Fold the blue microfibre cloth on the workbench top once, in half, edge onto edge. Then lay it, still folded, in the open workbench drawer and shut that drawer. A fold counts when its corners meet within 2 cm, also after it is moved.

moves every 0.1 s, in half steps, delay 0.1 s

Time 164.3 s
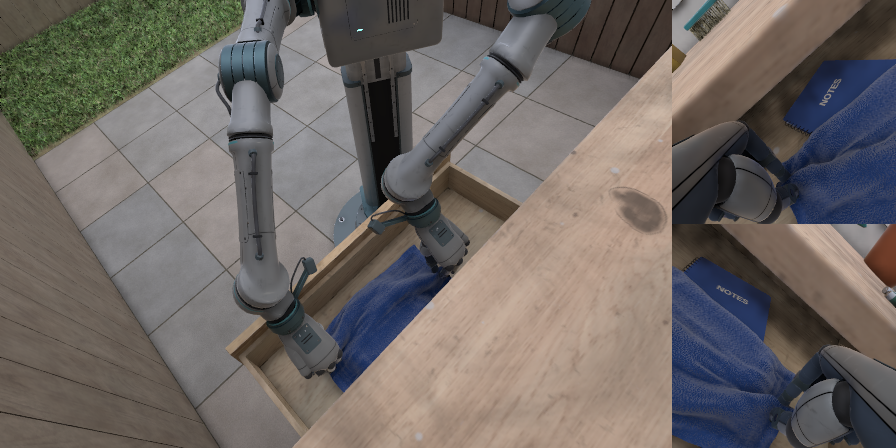C556 R462686299495600505567507426000t516545621i516561622m507534572r492529564l483531556e447591385 L516685340495600506432492573000t516455622i516439622m507466572r492471564l483469557e562588399

hold
Rm500499498
hold
R500502500 L500504500
R501506502499500498500 L498510501499500498500
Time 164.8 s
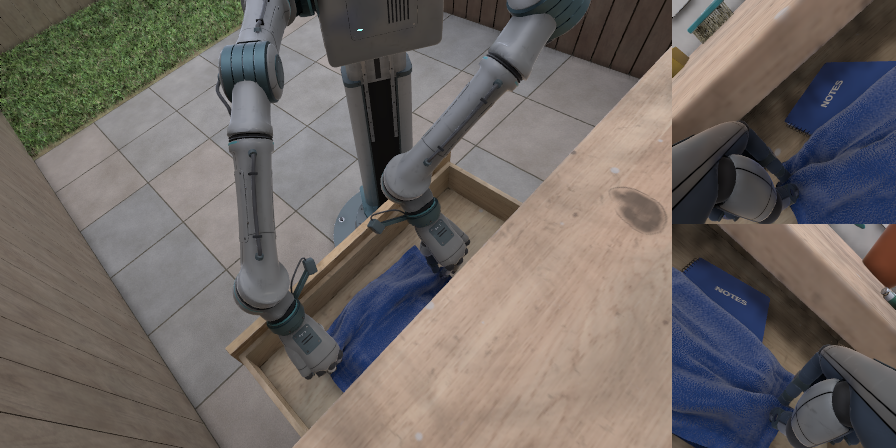C556 R462686299495600505566507426000t516545621i516561622m507534571r492529564l483531556e447591385 L516685340495600505432493573000t516455622i516439622m507466572r492471564l483469557e562588399

R503510501 L498516501496500495500
R503516501497500497500 L499522503493500494500e490518497
R503516501 L498524505493500494500
R501512502497500499500 L493518509494500496500
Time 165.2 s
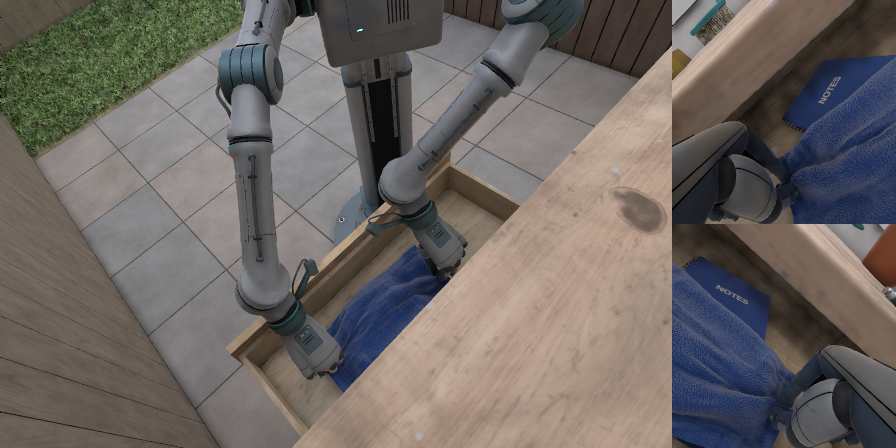C556 R463688299497600504567505425000t516545621i516561622m507533571r492529564l483531556e446592385 L516689340498600502432498573000t516455622i516439622m507466572r492471564l483469557e560590398

R500504500497500499500 L490512512t502480490i503518495m500501499
L492508512t500496496i501506498m500501504r499500503l501500505
L495506508t499520501i500490501m500499511r499499510l500499511
Lt499529500i499481501m500499508r499499508l499500508
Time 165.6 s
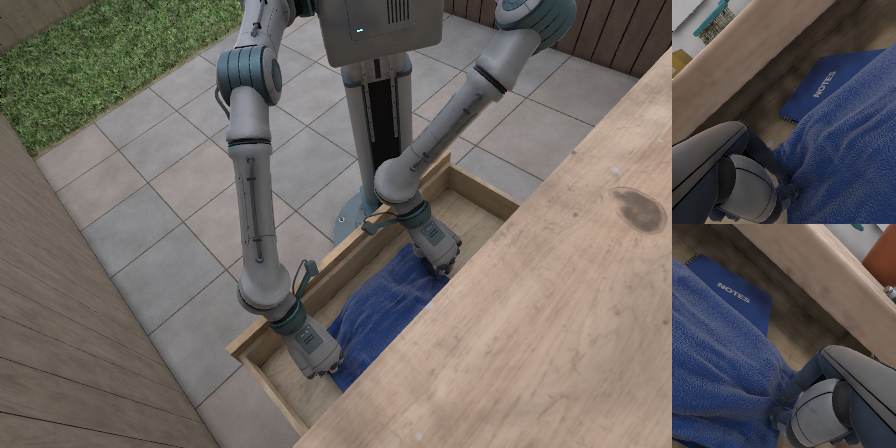C556 R463689299498600502566503425000t516545621i516561622m507533571r492529564l483531556e446593385 L514691342500600499432500573000t516456622i516439622m507467574r492471567l483469559e558592398

Lt499530500i499480501
L500502500t499525499i499484500m500499503r500499503l500500502
Lt500518498i500489499m500499503r500499503l500499502
Lt500503500i500499500m500499505r500499503l500498505
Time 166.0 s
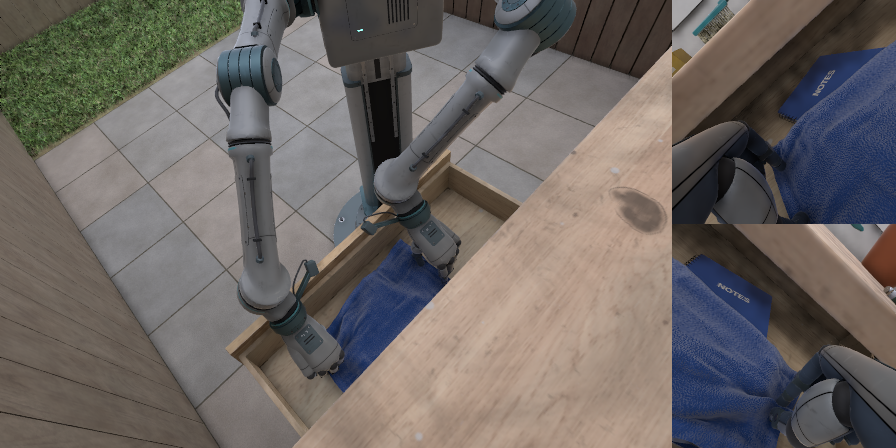C556 R463689299498600502566504425000t516545621i516561622m507533571r492529564l483531556e446593385 L514691343500600500432500573030t515487621i515418623m507465582r491470575l482469566e558592398

Lt501487499i501513500m500500501r500500499l501499502
Lt501476498i502524499m500502496r500501496l501500497
L500498500t501476496i502523497
L500492500500502500500t501481496i502519496m500502496r500501496l501501496
